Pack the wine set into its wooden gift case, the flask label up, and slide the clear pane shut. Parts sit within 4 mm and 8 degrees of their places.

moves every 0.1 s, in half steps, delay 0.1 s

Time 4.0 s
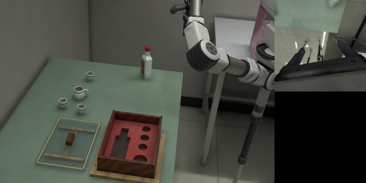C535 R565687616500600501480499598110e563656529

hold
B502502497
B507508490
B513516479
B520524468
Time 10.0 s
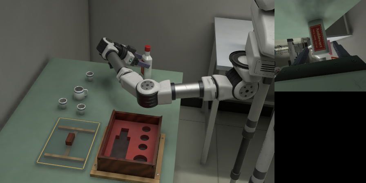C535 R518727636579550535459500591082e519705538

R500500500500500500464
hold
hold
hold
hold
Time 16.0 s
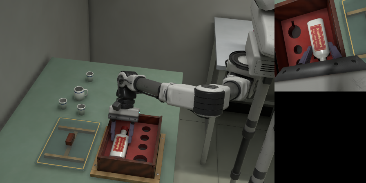C535 R494740507492587451401499515055e560664474

hold
hold
R500502500502500500510
R500502500502500500506
hold
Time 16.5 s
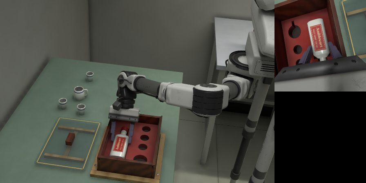C535 R494740507492587451401499515055e560664474

R500502500500500500500
hold
hold
R500492500
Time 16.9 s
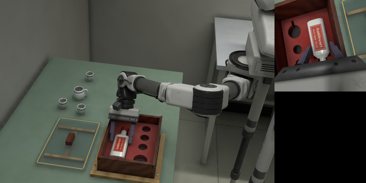C535 R494740507492587451401499515061e560664474

R500474500
R498446500
R496416503
R483412519506498499500
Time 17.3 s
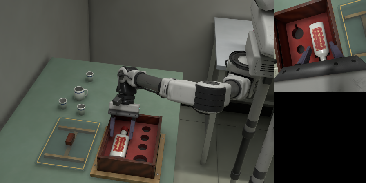C535 R494730508492587451401499515061e562659475

R459434547514498498500
R437466572522496496497
R425490582524496496500
R423504586526496496500
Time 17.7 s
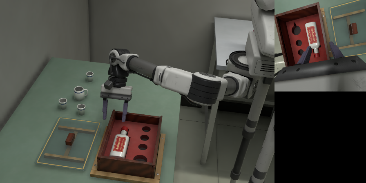C535 R485721518494592460401499512061e557657479

R423510586526496498500
R423510586526496500500
R421510586524496500500
R423510586524496498500
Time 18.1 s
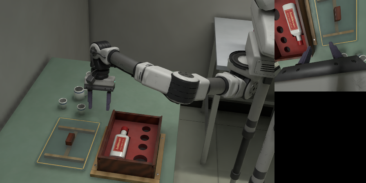C535 R469722536498597478400500509058e542664490

R423510586526496498500
R428520579524496500500
R439540569520498501500
R456554550514498500500
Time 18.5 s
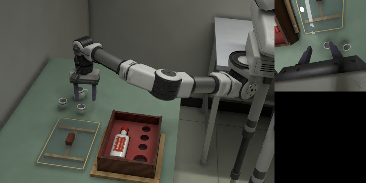C535 R453726555500600496400500506058e528674507

R474556529508500501500
R488544510
R496524503
R500508500
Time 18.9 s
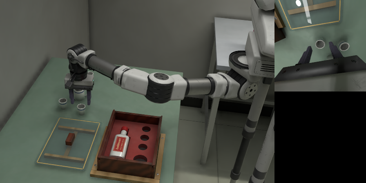C535 R449735559500600500400500506058e526679510

hold
R500502500
R500502500
hold
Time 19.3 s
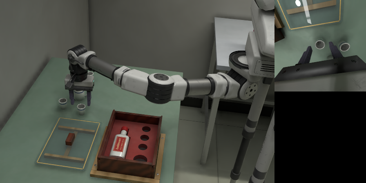C535 R449736559500600500400500506058e526680510

hold
hold
R500514500
R500528500
R500536500
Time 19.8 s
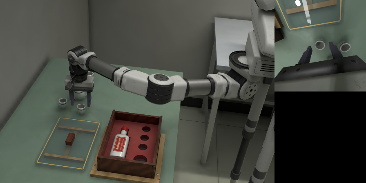C535 R450738559500600500400500506058e526680509

R500532498
R500520498
R500508500
hold
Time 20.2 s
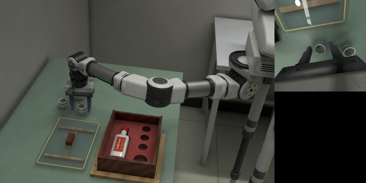C535 R449743558500600500400500506058e525683509

R500500500500500500468
R500500500
hold
hold
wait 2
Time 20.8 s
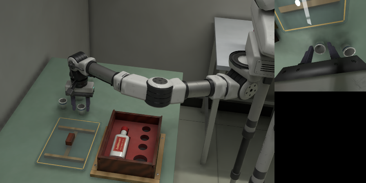C535 R449743558500600500400500506035e525683509

hold
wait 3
R500484500
R500464500
R504432497
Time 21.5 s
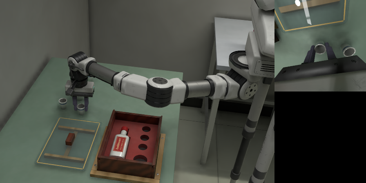C535 R449742558500600500400500506034e525683509

R510412490
R526406475
R546416460
R566444444502502500500
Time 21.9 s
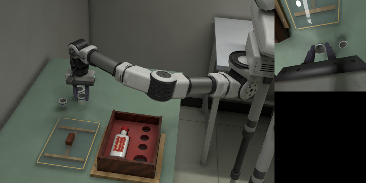C535 R452726556500600500400500506034e528674507

R578470436
R585488429500504498500
R587494428e571500415
R587498428500504498500e577504418
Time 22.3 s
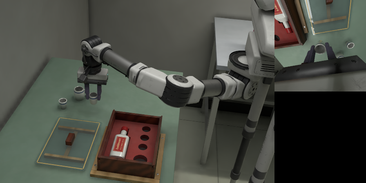C535 R469718542499600500400499508034e543669486

R585500429
R585498429
R587498428500504498500
R587498428
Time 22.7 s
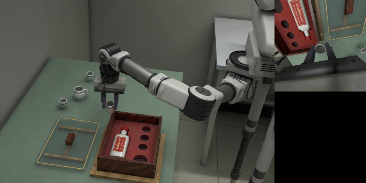C535 R486717527500600500400500510034e561669471

R587500428
R585502429502502500500
R584506431502504500500
R573526439
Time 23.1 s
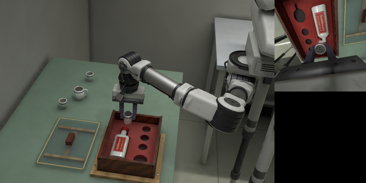C535 R504718512499600500401499512034e582671461

R559546451500502498500
R535554470
R516548487
R506532497
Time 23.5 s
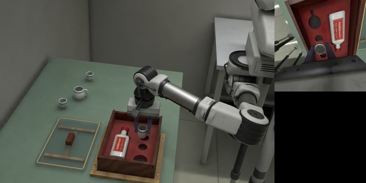C535 R514725504500600500401500513034e591676457

R502516500
hold
R498502500
hold
